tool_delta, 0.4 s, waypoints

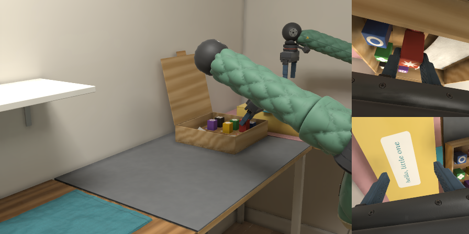R 534 301 1909, 0 100 0, -60 0 -80, 84. L 305 480 1761, -46 82 35, -60 0 -80, 35. Base. Camera 564, 0 25 97, 100 1 0

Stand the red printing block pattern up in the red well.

R500500500 L504501505500500500492 B500500500
